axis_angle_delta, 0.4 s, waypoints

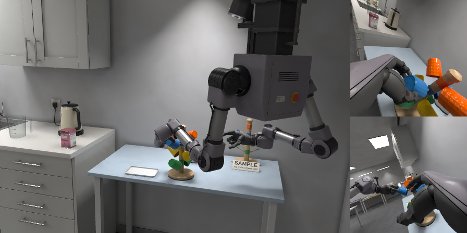R 335 -85 1064, 16 93 -34, 90 0 43, 72, tips 15 3 124, 24 90 126, 5 90 126, -11 40 66, -27 38 59. L 549 147 1042, 23 -83 -51, -93 -35 15, 42, tips 15 -18 124, 23 -75 125, 5 -75 125, -12 -43 55, -28 -40 51. Base. Camera -879 1054 1568, 81 -54 -22, -54 -84 3

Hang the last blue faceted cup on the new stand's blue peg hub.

right position: 0.0 0.0 0.0; gripper: 7.2; thumb: 0.0 0.0 0.0; index: 0.0 0.0 0.0; middle: 0.0 0.0 0.0; ring: 0.0 0.0 0.0; little: 0.0 0.0 0.0
left position: 0.6 -2.2 -1.7; rotation: 0.58 0.42 0.70 0.3; gripper: 2.8; thumb: 0.1 -1.2 -0.2; index: -0.1 0.7 -0.1; middle: 0.0 0.8 -0.2; ring: 0.0 0.0 0.0; little: 0.0 0.1 0.0
base: 0.0 0.0 0.0
